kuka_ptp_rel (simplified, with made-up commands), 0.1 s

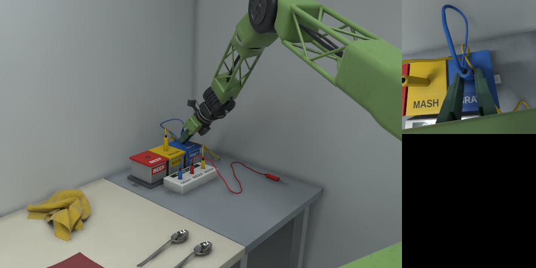R joints 8 69 71 77 21 -102, 1184 -68 99, 58 27 -77, 42 -91 0, 20. Torso joints 865. Base. Camera -143 628 662, 81 -48 -34, -50 -87 3

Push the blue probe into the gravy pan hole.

PTP_REL {A1 0.00, A2 -0.03, A3 0.03, A4 0.04, A5 0.00, A6 -0.05}
GRIP(30.3)
